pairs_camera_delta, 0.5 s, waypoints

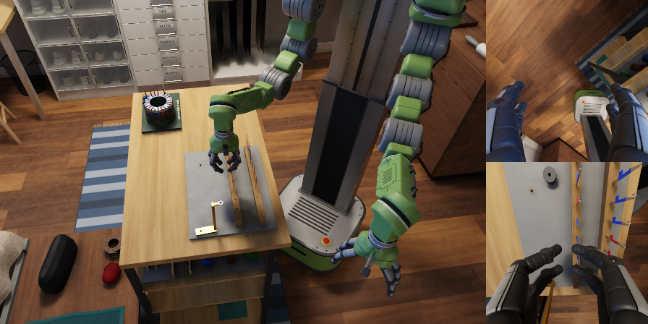R -61 12 1274, -1 67 74, 99 -9 10, 14, tips 18 -15 147, 18 15 146, -18 14 146, -18 -15 147. L 305 271 933, 0 68 74, -82 -43 39, 126, tips 18 74 147, 18 -74 147, -18 -74 147, -18 74 147. Base. Camera 1908, 0 -68 -74

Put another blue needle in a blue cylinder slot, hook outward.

R: position x=+30 y=+38 z=-28 rotation rx=-0.5 ry=-0.3 rz=-0.5 grip=+1 thumb thumb_x=+0 thumb_y=+1 thumb_z=+0 index index_x=+0 index_y=-1 index_z=+0 middle middle_x=+0 middle_y=+0 middle_z=+0 ring ring_x=+0 ring_y=+0 ring_z=+0 | L: position x=+0 y=+0 z=+0 rotation rx=+0.1 ry=+0.0 rz=+0.0 | base forward=+0 left=+0 turn_left=+0.0
